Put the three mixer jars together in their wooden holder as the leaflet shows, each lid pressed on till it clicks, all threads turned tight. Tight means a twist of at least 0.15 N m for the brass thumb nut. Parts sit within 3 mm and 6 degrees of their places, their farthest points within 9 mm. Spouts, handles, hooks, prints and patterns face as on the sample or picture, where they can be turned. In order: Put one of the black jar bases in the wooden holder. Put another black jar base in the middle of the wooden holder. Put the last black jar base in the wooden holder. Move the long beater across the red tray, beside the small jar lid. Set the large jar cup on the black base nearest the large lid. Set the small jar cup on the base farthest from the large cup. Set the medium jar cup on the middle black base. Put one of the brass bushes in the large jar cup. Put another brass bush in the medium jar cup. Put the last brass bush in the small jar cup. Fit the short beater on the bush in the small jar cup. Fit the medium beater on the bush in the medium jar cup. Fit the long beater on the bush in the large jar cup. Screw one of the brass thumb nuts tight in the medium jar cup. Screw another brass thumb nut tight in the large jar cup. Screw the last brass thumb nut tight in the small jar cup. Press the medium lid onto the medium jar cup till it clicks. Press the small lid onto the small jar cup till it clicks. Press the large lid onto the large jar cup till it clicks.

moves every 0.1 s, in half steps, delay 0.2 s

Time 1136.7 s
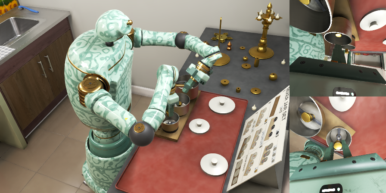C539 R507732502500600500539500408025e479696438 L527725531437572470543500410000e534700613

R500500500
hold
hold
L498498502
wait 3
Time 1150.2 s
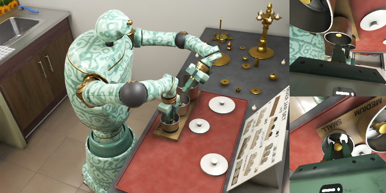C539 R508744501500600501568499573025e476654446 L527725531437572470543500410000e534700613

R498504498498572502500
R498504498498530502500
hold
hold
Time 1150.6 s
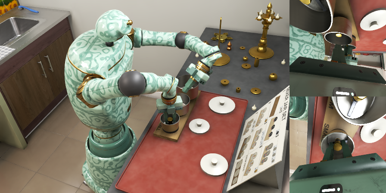C539 R508744501500600500599500512025e475647452 L527725531437572470543500410000e534701613

R498500498
R498498498500500500511
hold
hold
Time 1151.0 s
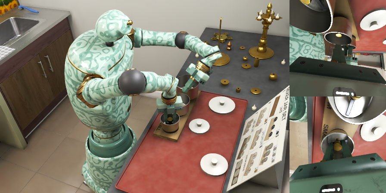C539 R508744501500600500600500509028e475647452 L527725531437572470543500410000e534701613

hold
R500500502500492500500
R498500500500454500500
R498498500500412502500
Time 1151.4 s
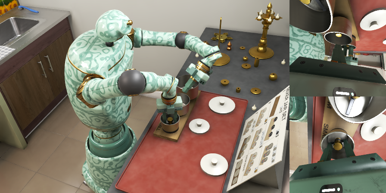C539 R508744501500600500600500510036e475647452 L527725531437572470543500410000e534700613

R498498500500390502500
R500500502502384500500
R498500502502386500500
R498500500500386500500
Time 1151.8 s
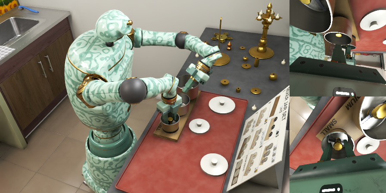C539 R508744501500600500575500566036e476652448 L527725531437572470543500410000e534700613

R500500500500384500500
R500500502500384500500
R500500502500384500500
R498500500500384500500
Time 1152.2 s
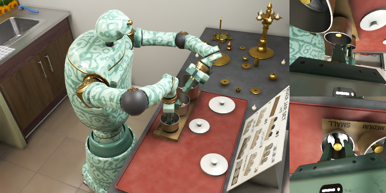C539 R508744501500600500502500600036e476660442 L527725531437572470543500410000e534700613

R498500500500384502500
R498500500500384502500
R500500500502384500500
R500500500502386500500
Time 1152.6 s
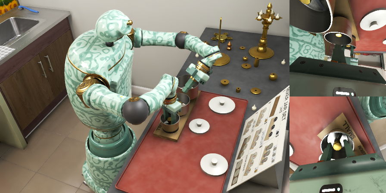C539 R508744501500600500427500568036e476668439 L527725531437572470543500410000e534700613

R498500502500384500500
R498500502500384500500
R500500502500386500500
R500498500502386500500
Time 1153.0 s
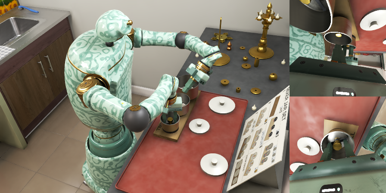C539 R508744501500600500400500492036e476675437 L527725531437572470543500410000e534700613

R500498500502384500500
R498500502500384500500
R498500502500384500500
R498500502500384500500
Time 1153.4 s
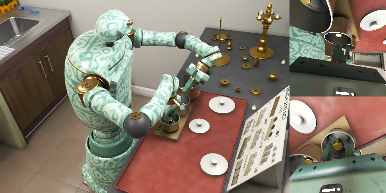C539 R508744501500600501439500421036e476682436 L527725531437572470543500410000e534700613

R500500500500386500500
R500500500500384500500
R500498500502386500500
R498498502502384500500
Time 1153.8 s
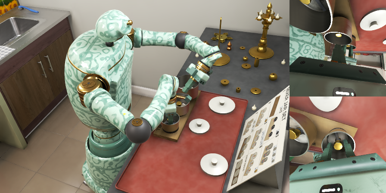C539 R508744501500600500517500402036e477689436 L527725531437572470543500410000e534701613

R498500502500384500500
R500500502500384500500
R500500500500386500500
R498500500500392500500
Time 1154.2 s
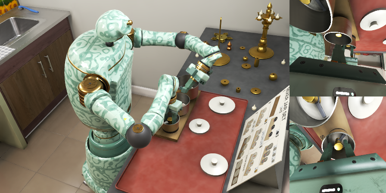C539 R508744501500600500584500447036e477696436 L527725531437572470543500410000e534700613

R498500500500430500500
R500498502500472500500
hold
R498500500500500500464
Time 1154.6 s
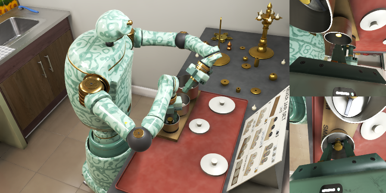C539 R508744501500600500600500506036e476702437 L527725531437572470543500410000e534701613

R498500500
hold
hold
hold
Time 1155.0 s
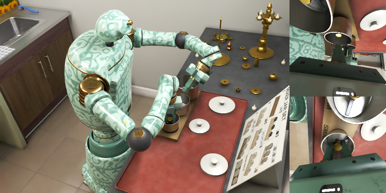C539 R508744501500600500600500506025e477702437 L527725531437572470543500410000e534701613

hold
R500502500
R500506500500508500500
R498506500500548500500
R498506500500590500500
R498506500500612500500
R498506500498616500500e501476496
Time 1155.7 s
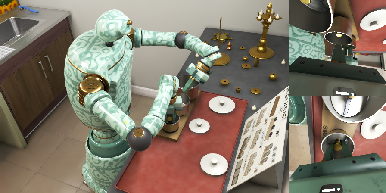C539 R508744501500600500600500493025e477701437 L527725531437572470543500410000e534700613

R498506500498616500500
R496506499498616500500
R496506499500618500500 L500498500
R496506499500618500500
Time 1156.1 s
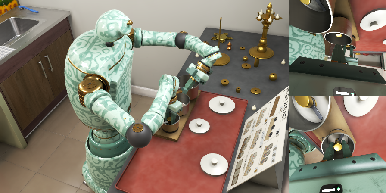C539 R508744501500600500564500423025e477695436 L527725531437572470543500410000e534701613

R496506501498618500500
R496506501498618502500
R496506501500616502500
R498506502500616500500
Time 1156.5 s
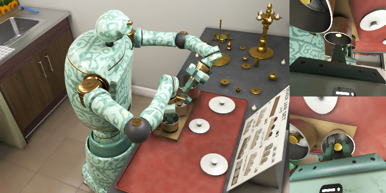C539 R508744501501600500486500401025e476687436 L527725531437572470543500410000e534701613

R498506502500618500500
R498506502500618500500
R498506502500618502500
R498504502498618502500
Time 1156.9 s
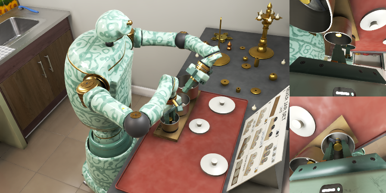C539 R508744501501600500418501443025e476681436 L527725531437572470543500410000e534701613

R500504502498618500500
R500504502498618500500
R500504500500616500500
R500504500500618500500
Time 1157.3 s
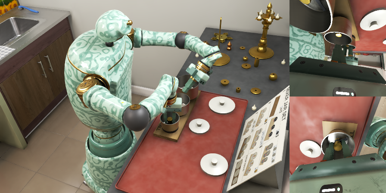C539 R508744501500600500403500524025e477674438 L527725531437572470543500410000e534701613

R500504498498616500500
R500504498498616500500
R500504498498616500500
R500504498498618500500
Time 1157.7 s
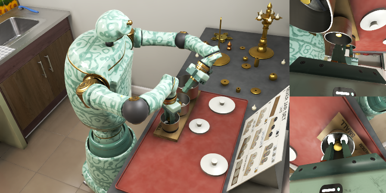C539 R508744501500600500452499588025e476667440 L527725531437572470543500410000e534701613

R501504496498618500500
R499504496496616499500
R498504498496618499500
R498504498498616500500
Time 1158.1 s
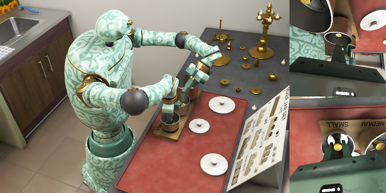C539 R508744501500600501532499595025e476660443 L527725531437572470543500410000e534700613

R498504498498616500500
R498504498498610502500
R498502498498572502500
R496502497500530500500
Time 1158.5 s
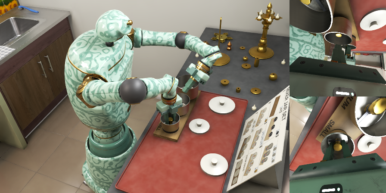C539 R508744501500600501592499540025e476651448 L527725531437572470543500410000e534701613

hold
hold
hold
R496498497498500502511
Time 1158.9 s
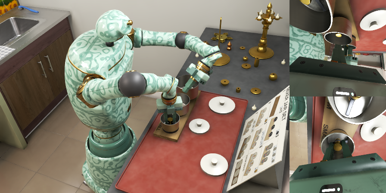C539 R508744501501600501600499509025e475648451 L527725531437572470543500410000e534701613

hold
R498498500
hold
R500500502500492500500
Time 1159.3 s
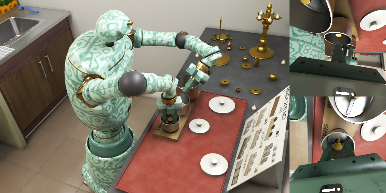C539 R508744501500600500600500509036e475648451 L527725531437572470543500410000e534701613

R500500500502456500500
R500498500502418500500
R498500500500396500500
R498500502500390500500
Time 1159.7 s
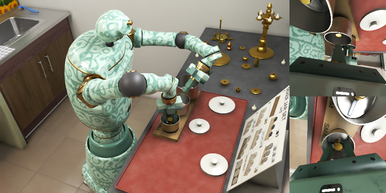C539 R508744501500600500596500529036e476651448 L527725531437572470543500410000e534700613

R500500502500390500500
R500500500502390502500
R500500500500390502500
R498498500500392500500 L498500498
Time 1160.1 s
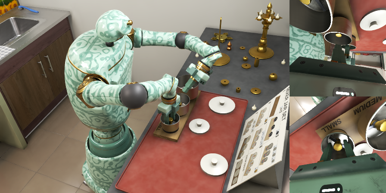C539 R508744501500600500556500583036e476657445 L527725531437572470543500410000e534700613

R498498502502392500500 L493500482
R498500502502392500500 L487500461
R500500500500390500500 L480506435
R500500500500398500464 L475512420
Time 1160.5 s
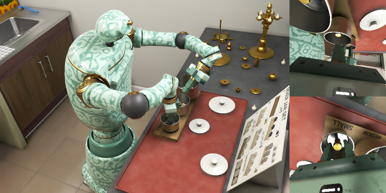C539 R508744501500600500481500598036e476664441 L527725530437572470543500410000e534701612

R500500500500434500500 L471526417
R498500500 L472538425
L474548444e484520454
L477548463
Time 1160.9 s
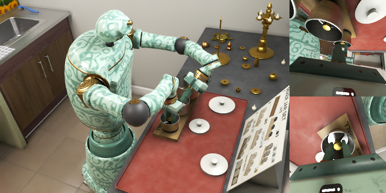C539 R508744501500600500424500565025e476670439 L522728515437572471542500409000e532702598

L481538480
R498500502500500500500 L485522491
L492510498
hold
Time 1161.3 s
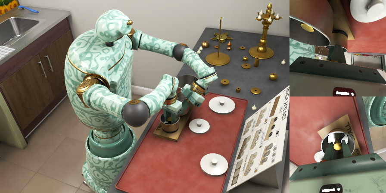C539 R508744501500600500423500564025e476670439 L518737506437572470542500409000e530706590

R500500500
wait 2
R500504500 L496506499502500498500
R500506500500508500500
R500508500500540500500
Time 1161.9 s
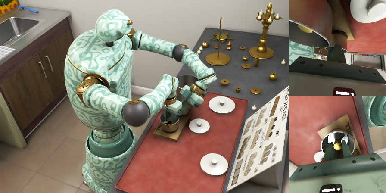C539 R508744501500600500423500563025e476670439 L517738506437572470543499410000e529707591

R500508500500578500500
R500508500498598500500
R500508500498600500500
R500508500500602500500
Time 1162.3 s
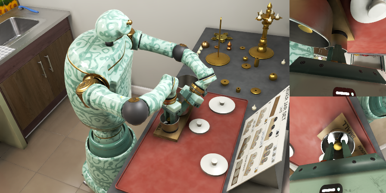C539 R508744501500600500451500587025e476666440 L517738506438572470543500410000e529707591

R500506500500602498500
R500506500500602498500
R500506500500602500500
R500506500500604500500
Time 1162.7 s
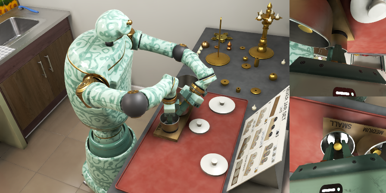C539 R508744501500600500512500599025e476662442 L517738506438572470543500410000e529707591

R500506500498604500500
R500506500498604500500
R500506500500598500500e500476518
R500504500500564498500
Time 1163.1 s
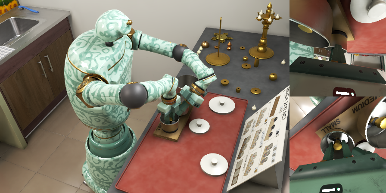C539 R508744501500600500574500567026e476655446 L517738506438572470543500410000e529707591

R500502500500526498500
hold
hold
hold
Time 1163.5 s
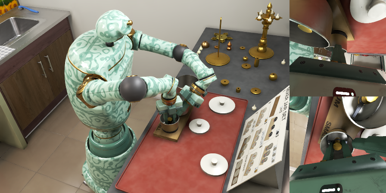C539 R508745501500600500596500527025e476651449 L517738505438572470543500410000e530707591

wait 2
R502500502 L501492504
R504496503 L510478512
R504496503 L519458526
L524448543
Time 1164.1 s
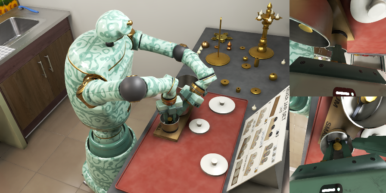C539 R508745501500600500596500526025e476651449 L518737506438572470543500410000e530707591

L526452564
L527462579
L525476582
L520488577
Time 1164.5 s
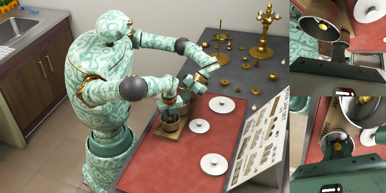C539 R508744501500600500596500526025e476651449 L523728516438572470543500410000e532702598

L514496556
R500498500500496500500 L509498536
R500498500500468500500 L503500517
R498498500500440500500
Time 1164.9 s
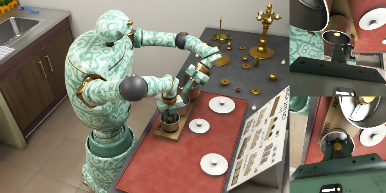C539 R508744501500600500596500526025e476651449 L527725530438572470543500410000e534700611

R498498500500426500500
R498498502502422500500
R498496502502422502500
R498498500500422502500
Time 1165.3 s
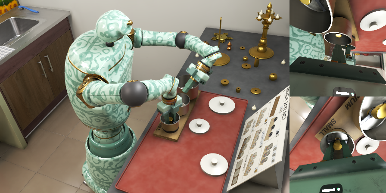C539 R508744501500600500577500564025e476654447 L527725531438572470543500410000e534700613

R500498500500422500500
R500498502500428500500
R498498502500454500500
hold
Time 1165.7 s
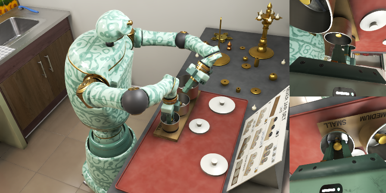C539 R508744501500600500531500595025e477660443 L527725531438572470543500410000e534700613

hold
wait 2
R500496500
hold
hold
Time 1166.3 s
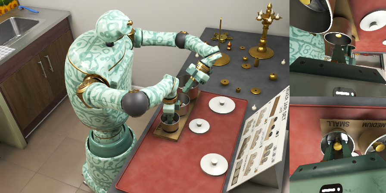C539 R508744501500600500518500598025e477662442 L527725531438572470543500410000e534700613

hold
L500496518501500496540
R498496500 L500492541503500493500
L503488570507500487500
R498496502 L505486589510500482500
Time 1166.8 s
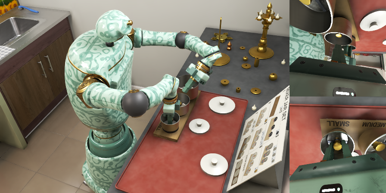C539 R508744501500600500518500598025e477662442 L527725532438573471543500410006e534700614

L506486603512498478500
R498498502500500500511 L505486609512498478500
L505488611512500478500
R498496500 L506490613512500478500
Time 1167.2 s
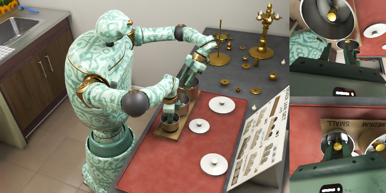C539 R508744501500600500518500598025e476662442 L528723549448582475544500410040e533695629

R500486500 L506492613512500478500
R500476502 L507492611512500478500
R498464502 L507494611512500478500
R500458498500500500507 L507494611512498478500
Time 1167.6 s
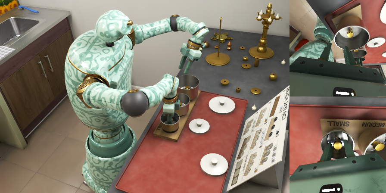C539 R508743501500600500518500598036e476661442 L530721572462591481545500411040e526690648

R509462483 L506494613512498478500
R520472469 L508494614512498478500
R537486446 L509496612512500478500
R549498428500502500500 L507496609512500478500
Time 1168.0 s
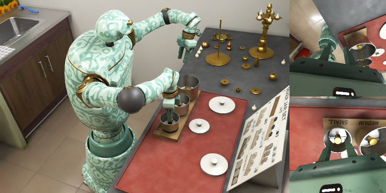C539 R509735500500600500518500598043e473657442 L531720595478597488546500411040e514687665

R555508415 L508498607512498480500
R556512413 L508498597512498482500
R558516413498502500500 L504498574509500485500
R558518413 L503498547506500491500
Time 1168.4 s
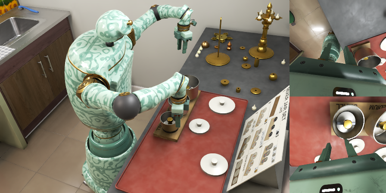C539 R519734487500600501519499598043e469661437 L533719618493600496547500412040e499686678

R557520415498502500500 L502500523
R558522413 L500500508502500498500
R558526413
R555528417500502498500
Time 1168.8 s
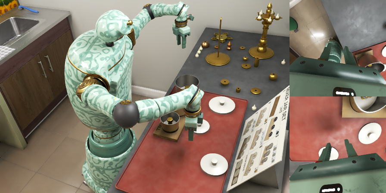C539 R531738469500600500520500598043e469667434 L533719629500600500547500412040e490687683

R551530424
R546530433498502500500
R534524452
R522516470
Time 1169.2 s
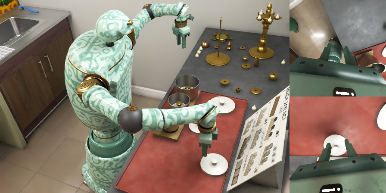C539 R542743451499600501521499598043e473675435 L533719629501600500547500412040e490687683

R511510484
R505506493
R502502498
hold
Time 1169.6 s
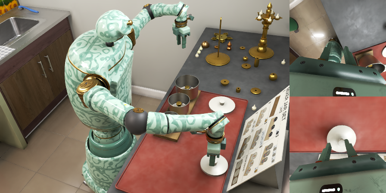C539 R547747444499600500521500598043e477679437 L533719629501600501547500412040e490687683

hold
hold
R508512512
R516526521500500498500
R515534519
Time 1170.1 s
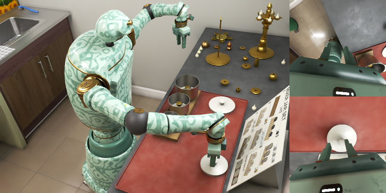C539 R548748444499600500521500598043e477679437 L533719629500600500547500412040e490687683

R507530507
R500522500
R498514500
hold
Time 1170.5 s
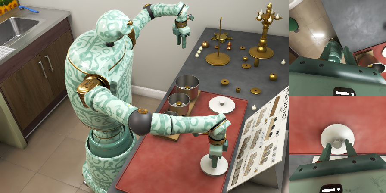C539 R550754447500600500521500598043e480682439 L534719629500600500547500412040e490687683

hold
hold
R500500500500500500460
R500500500500500500460
R498500502500500500460
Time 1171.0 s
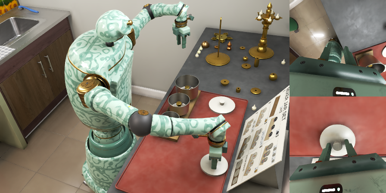C539 R550756447500600500521500598043e480684439 L533719629500600500547500412040e490687683

R498498500500500500490
R497490504500500500490
R496478509500500500490
R489464526e494468499
